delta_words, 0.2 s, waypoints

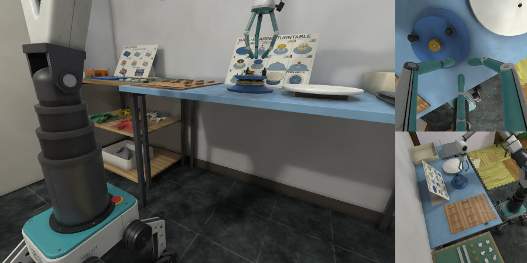R 230 -45 780, 1 100 2, -12 2 -99, 32, tips 0 -23 200, 20 11 200, -19 11 200. Base. Camera 879, 1 33 94, 100 -2 0

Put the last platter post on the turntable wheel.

R left 55 up 13 near 36 tipnear 1 ccw 27 open 1t500500500i500500500m500500500
